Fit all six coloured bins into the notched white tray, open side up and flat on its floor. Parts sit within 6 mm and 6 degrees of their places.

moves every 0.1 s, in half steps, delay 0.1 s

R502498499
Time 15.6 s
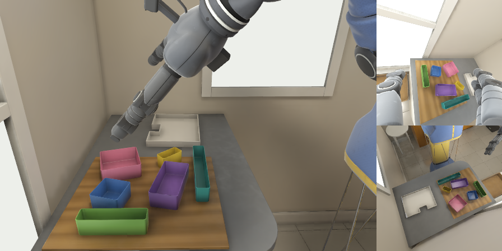C523 R482531360439565545526462589152t500408677i515590678m485590678e560419410

B498503495
B493512483
B486524467
B480535452
B476544440
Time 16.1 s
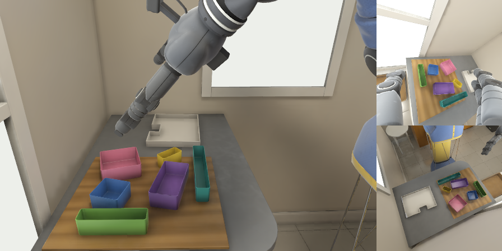C523 R484531365443566549532463587152t500408677i515590678m485590678e564419410

B473549433
B472551431
B473550432
B475546437
B480537450
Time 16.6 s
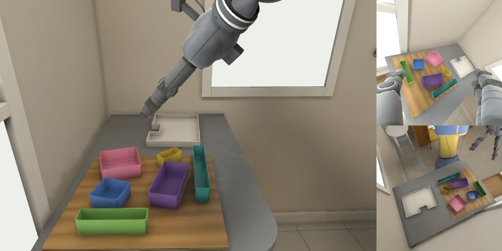C523 R495531381456565562552462577152t500408677i515590678m485590678e583419405

R501498502 B485527464
B491514480
hold
hold
hold
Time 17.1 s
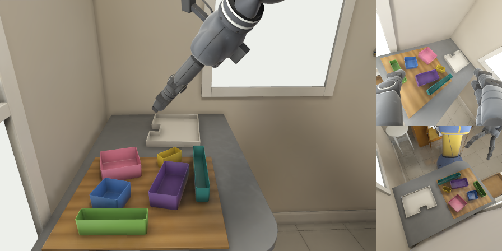C523 R500531386462565565559462572152t500408677i515590678m485590678e592420402

hold
Rt500501500i500499500m500499500
R499500498t500509500i500491500m500491500e501500497
R492506503497498499500t500512500i500488500m500488500e504496492
R483514504493496497500t500511500i500489500m500489500e502498496
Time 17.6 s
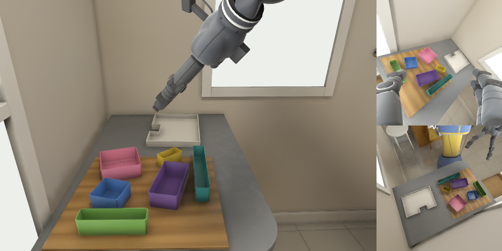C523 R500531386462565565559462572148t500414677i515584679m485584679e592419401

R474522505491496497500t500508499i500490499m500490499e483514526
R461538510488492496500t500506500i500489500m500489500e465532552
R447554514484490494500t500506500i500489500m500489500
R439562517481488493500t500506500i500488500m500488500
R436566516481486493500t500507500i500489500m500489500
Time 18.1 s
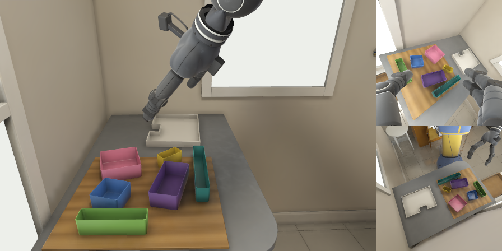C523 R489542389462574556552468579118t500427677i515567678m485567678e587424409

R436570516479486495500t500508500i500496500m500496500
R437572513481486496500t500508500i500496500m500496500
R438574515481488496500t500509500
R440576514481488496500t500502500i500494500m500494500e464564561
R444578513481488496500i500499500m500499500e466564557
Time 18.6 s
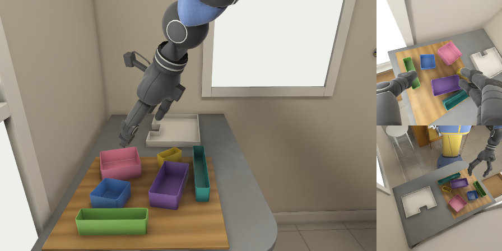C523 R472562393462584538541479589097t500439677i515558678m485558678e576438426

R447580514483488497500t500501500i500498500m500498500
R447582514483488497500t500512500i500492500m500492500
R446584512484488498500t500503500i500501500m500501500
R447584514484488498500i500503500m500503500
R452580511484488498500
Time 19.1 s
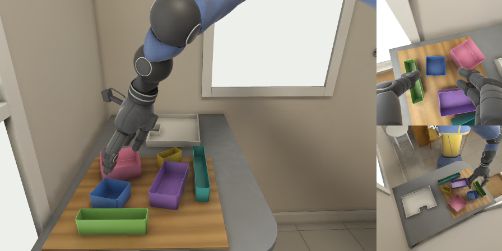C523 R457584396463590521532491594087t500444677i515554678m485554678e567456437

R461566510486490500500
R471554507488494501500
R482536505494496502500
R493522500
R498508497498498501500
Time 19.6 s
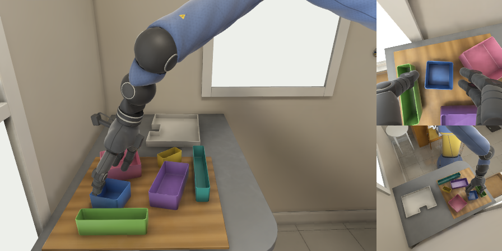C523 R448599399463592510525499597094t500441677i515557678m485557678e562471445

hold
hold
hold
hold
R501496497
R502494496
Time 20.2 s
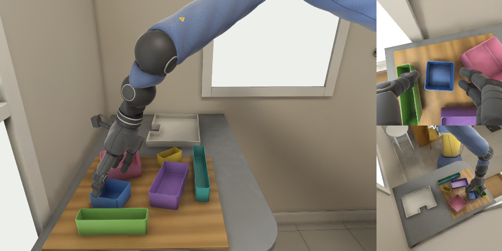C523 R448600399463592509525500597094t500441677i515557678m485557678e562472446

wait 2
R501498497
hold
R501500497
R501506502
R501516504
R499526503
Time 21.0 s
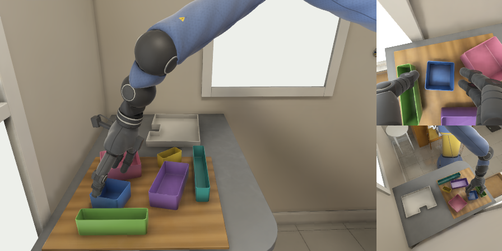C523 R448601399463592509525500597094t500441677i515557678m485557678e561472446

R500532500
R501534497
R502532496e488524493
R502524496
R503514498
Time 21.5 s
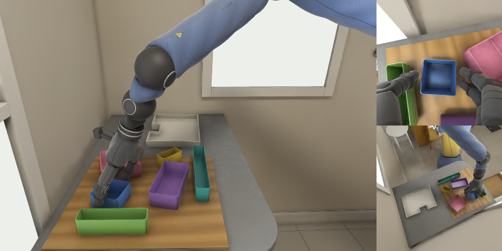C523 R448609399463592509525500597094t500441677i515557678m485557678e559477446

R502506499
hold
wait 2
Rt500505500i500495500m500495500
hold
hold
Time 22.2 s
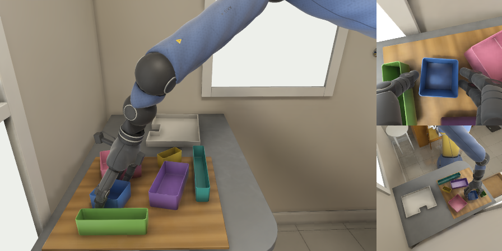C523 R448612399463592509525500597092t500442677i515557678m485557678e559478445

Rt500504500i500495500m500495500
Ri500495500m500495500
Rt500504500i500495500m500495500
Rt500500499i500495500m500495500
Rt500502500i500499500m500499500
Rt500506499i500496499m500496499
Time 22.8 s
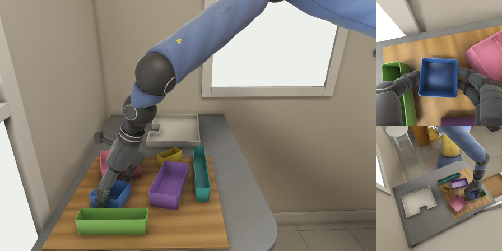C523 R448612399463592509525500597080t500447677i515549678m485549678e559478445

Rt500511499i500494499m500494499
R502494499t500511499i500493499
R502488499t500512499i500492499m500492499
R502476499
R502460499i500491499
R504444514500506500500
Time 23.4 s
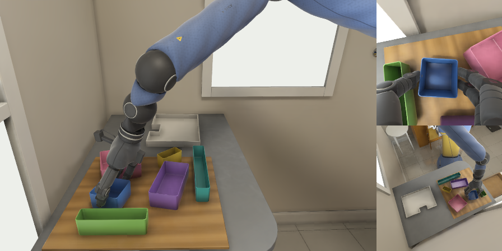C523 R448610399463592509525500597077t500449676i515549678m485548678e559477446

R511432538500514500500
R519440564500522500500
R527460588502530499500
R531484600501534497500
R530494605501534497500e519500543
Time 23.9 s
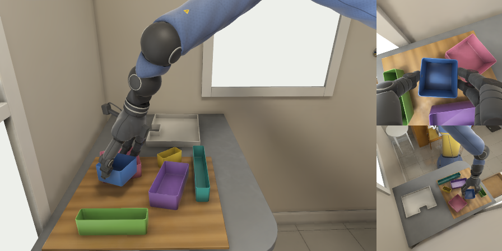C523 R452596413464592515539500592077t500449676i515548678m485548678e566469453

R530498605502534499500e518502541
R531496604502536499500e517506539
R532498606502536499500e518510541
R532498606502536499500e516516542
R531498604502536499500e516536557
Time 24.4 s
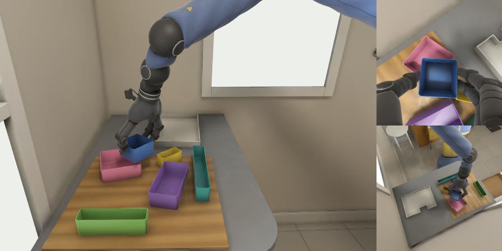C523 R460596442472593525566500575077t500449676i515548678m485548678e572468465

R530498605502536499500e516542557
R530498605502536499500e516530545
R530496603502536499500e514518532
R530496605503536501500
R530498605503534501500
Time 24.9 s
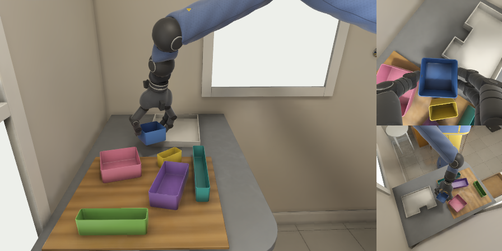C523 R468596471481593532587500549077t500449676i515548678m485548678e578474479

R531498607502534499500
R531498604502536499500
R531500604502536499500
R530502603502534499500e501526516
R526512593502530499500
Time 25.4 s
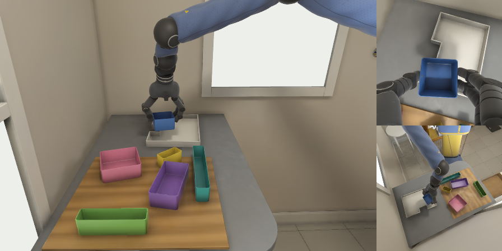C523 R476596500493593537598500519077t500449676i515548678m485548678e583479487

R522526572503524501500
R515532543503516501500
R509528521
R503514505502502499500
R502504499
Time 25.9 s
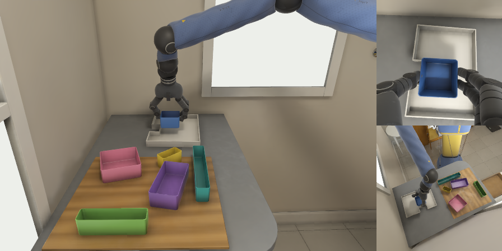C523 R481603517500593538600500500077t500449676i515548678m485548678e583485491

hold
R501498497501500502500
hold
hold
R500500500
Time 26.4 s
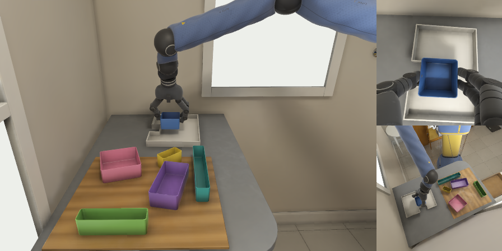C523 R481604517500592538600500499077t500449676i515548678m485548678e583486491

R499506503501502502500
R501516502
R502520499
R501524497
R499524498
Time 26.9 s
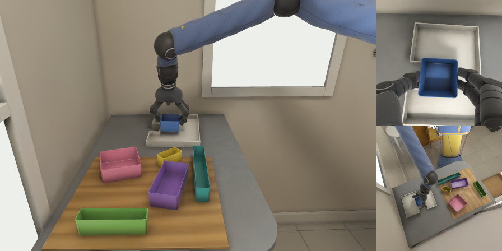C523 R481608518500592539600500499077t500449676i515548678m485548678e582488491

R499518498
R501510497
R501502497501500502500
hold
hold
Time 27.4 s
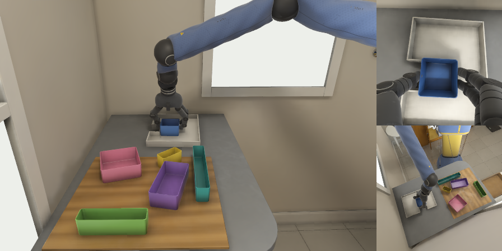C523 R480613518500592539600501498077t500449676i515548678m485548678e581491492

Rt500506500i500496500m500496500
Rt500501500i500500501m500500501
Rt500498500i500502500m500502500
Rt500497500i500503500m500503500
Rt500496500i500504500m500504500
Rt500495500i500505500m500506500
Rt500497500
Ri500503500
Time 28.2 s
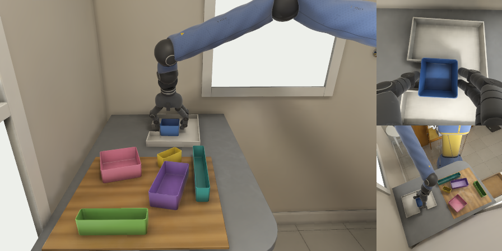C523 R480613518500592539600501499088t500443677i515554678m485554678e581491492

R501490497m500501500
R501478497
R501464497
R502450496
R502456496
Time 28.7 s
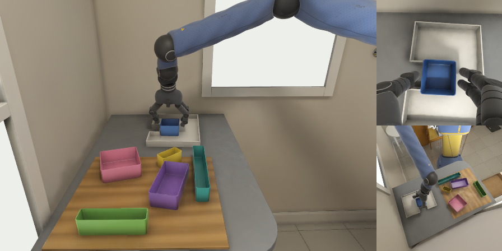C523 R480608518499592539600501499091t500442677i515556678m485556678e582489492

R501476497
hold
hold
R502496499
hold
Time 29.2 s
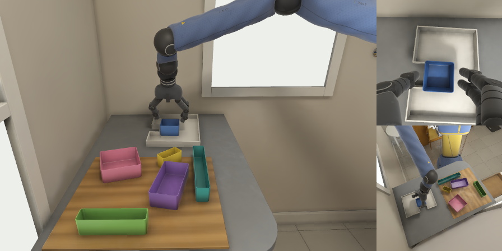C523 R480604518500592539600501499091t500442677i515556678m485556678e583487491

hold
R503494498
hold
hold
hold
R502490496t500508500i500492500m500492500e494502494
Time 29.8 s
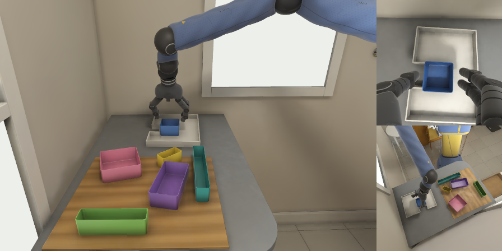C523 R480603518500592539600501499091t500442677i515556678m485556678e583486492

R502484492498502501500t500512500i500488500m500488500e496496493
R503478479493506504500t500512500i500488500m500488500
R504476463489510509500t500512500i500488500m500488500
R506478448484514516500t500501500i500499500m500499500
R508484432478520517500t500505499i500496499m500496499
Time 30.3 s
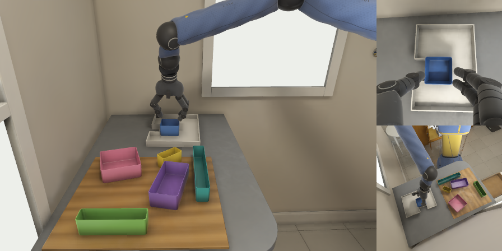C523 R481599513497594534600506493062t500457677i515542678m485542678e586483493

R508490425475522517500t500501500i500499500m500499500
R507494421473522518500t500505499i500496499m500496499
R507496421472524516500t500502500i500497500m500497500
R508496422471524514500t500502500i500498500m500498500
R505498422471524514500t500506500i500496500m500496500
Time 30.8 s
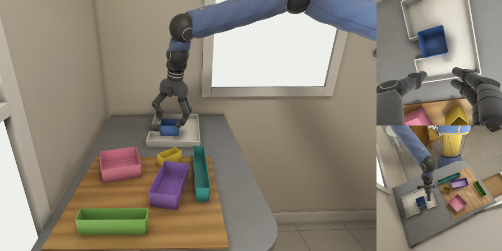C523 R482598493487598514594517470056t500460676i515539678m485539678e596485504

R506500423470522513500t500501500i500499500m500499500e531530535
R508498422469522511500t500504500i500496500m500496500e531534535
R508496422471522510500t500498500i500500501m500500501e531540535
R508498422468524510500i500500501e532548537
R508500422467522508500i500501500m500501500
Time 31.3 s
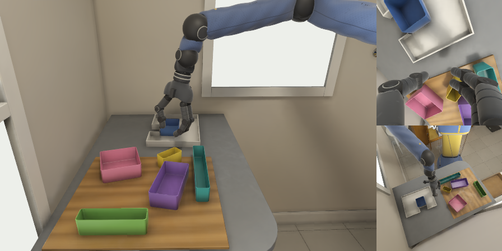C523 R484598473477597494583516447050t500463676i515536678m485536678e605492513

R508500422468522507500
R506504423467522505500
R506506433472518505500
R506508448476514504500
R504510463482510502500
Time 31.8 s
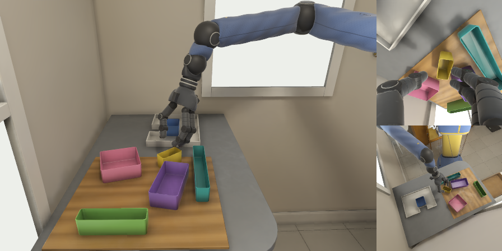C523 R485599454469591474571504429052t500462676i515536678m485537678e611504520

R503512476
R501508487496502501500
hold
hold
hold
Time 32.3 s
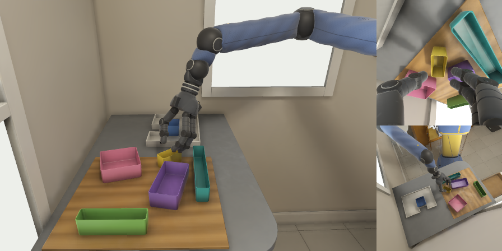C523 R486601450467589469568500427052t500462676i515536678m485537678e613509522

hold
hold
R499500496
hold
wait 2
R500506500500498500500
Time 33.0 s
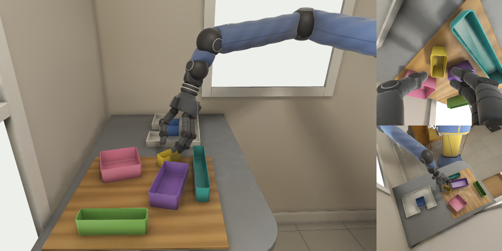C523 R485602450467589469568500427052t500462676i515536678m485537678e612509522

R498516501500496500500
R497524499e493510497
R499528498
R502528499
R503526498
